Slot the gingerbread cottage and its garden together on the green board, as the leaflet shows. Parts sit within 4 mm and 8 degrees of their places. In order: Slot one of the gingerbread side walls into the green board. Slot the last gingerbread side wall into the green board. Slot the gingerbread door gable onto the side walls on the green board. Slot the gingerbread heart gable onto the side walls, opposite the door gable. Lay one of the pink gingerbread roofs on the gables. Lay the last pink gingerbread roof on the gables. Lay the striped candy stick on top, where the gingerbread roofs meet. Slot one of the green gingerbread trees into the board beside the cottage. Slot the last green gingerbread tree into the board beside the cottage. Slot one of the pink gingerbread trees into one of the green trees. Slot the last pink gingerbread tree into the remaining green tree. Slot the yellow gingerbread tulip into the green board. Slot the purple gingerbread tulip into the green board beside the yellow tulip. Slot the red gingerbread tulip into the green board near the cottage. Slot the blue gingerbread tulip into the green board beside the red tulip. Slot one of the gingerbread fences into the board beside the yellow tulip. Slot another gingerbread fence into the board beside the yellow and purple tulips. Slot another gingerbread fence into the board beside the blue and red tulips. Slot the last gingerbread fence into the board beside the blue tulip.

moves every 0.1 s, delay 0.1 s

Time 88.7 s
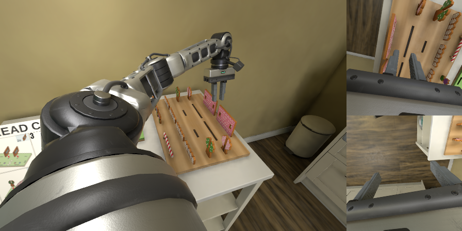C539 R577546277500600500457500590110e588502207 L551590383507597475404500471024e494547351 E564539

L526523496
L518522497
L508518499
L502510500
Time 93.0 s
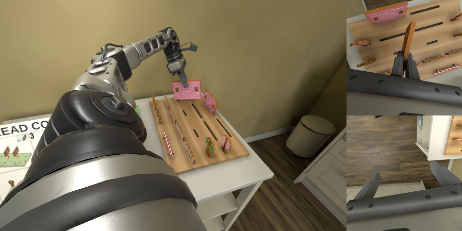C539 R577546277500600500457500590110e588502206 L513585410541591492486497401007e456538350 E564539

L471495505496482496500
L471495505495482496500
L471495505495483496500
L472496503494483495500
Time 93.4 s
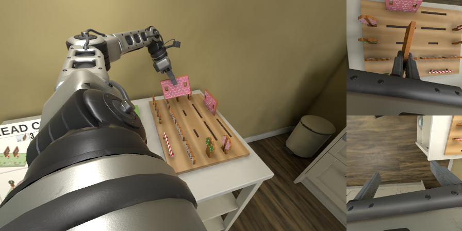C539 R577546277500600500457500590110e588502207 L500583412547588498513490401007e447528346 E564539

L472497502494482495500
L472497501494482495500
L472497501494483495500
L472497500494483495500
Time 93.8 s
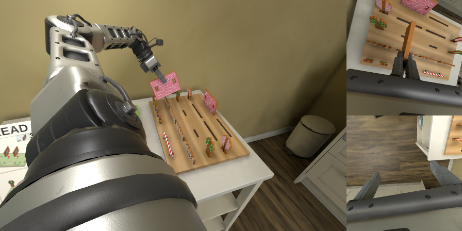C539 R577546277500600500457500590110e588502207 L488582413554584504538480410007e441520342 E564539

L472498499494483495500
L472498499494483495500
L473498498494483494500
L473499497494483494500
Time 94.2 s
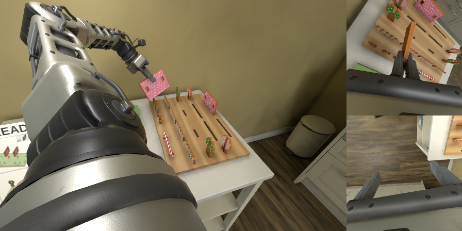C539 R577546277500600500457500590110e588502207 L475581413559580511558468425007e435516337 E564539

L473499496493484494500
L473499496493484493500
L473500496493484493500
L474501494494484494500
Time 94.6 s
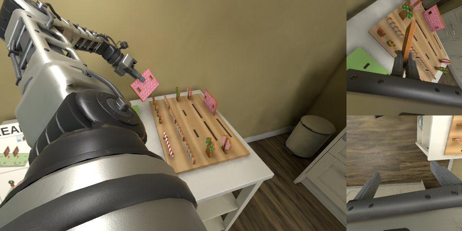C539 R577546277500600500457500590110e588502206 L463581411563575519570455445007e430514333 E564539

L474501493494483494500
L473501493493483493500
L474501493493484492500
L475501493493485492500
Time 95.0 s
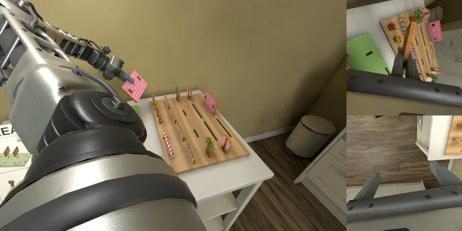C539 R577546277500600500457500590110e588502207 L452581409565571528576443470007e425513327 E564539

L475501492494485492500
L475502491494484492500
L475503491493484492500
L477503492493484492500
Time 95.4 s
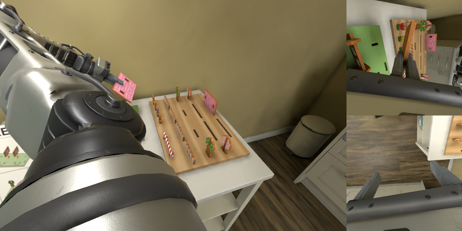C539 R577546277500600500457500590110e588502207 L441582405566566537572431494007e420513322 E564539

L480505493494485492500
L482509494495487493500
L485514495495490495500
L489523496497495498500
